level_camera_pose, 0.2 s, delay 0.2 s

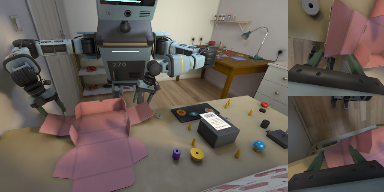R -440 424 566, 29 95 8, 92 -31 25, 75. L -8 425 686, -31 95 -9, -91 -32 -27, 76. Base. Camera 476, 1 49 87, 100 -2 0
R390606391529595508592469525075 L498606421469595491409468473076 B500500500

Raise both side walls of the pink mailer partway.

R399591394526596508593473526075 L489592419472596492408471474075
